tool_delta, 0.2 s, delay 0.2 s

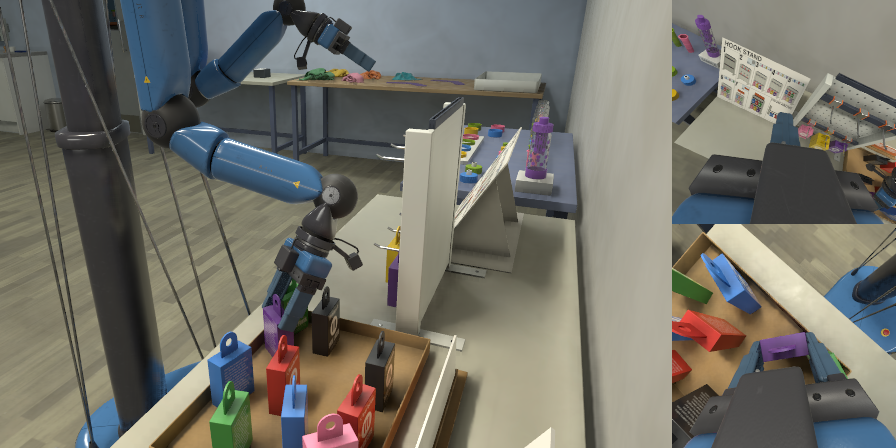R -97 473 748, -43 87 -25, -50 0 87, 61. L 77 103 1243, 83 54 -14, -13 -7 -99, 0. Base. Camera 1301, 0 38 93, 100 0 0

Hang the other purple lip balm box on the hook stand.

R507500488500500500493 L500500500500500500501 B500500500
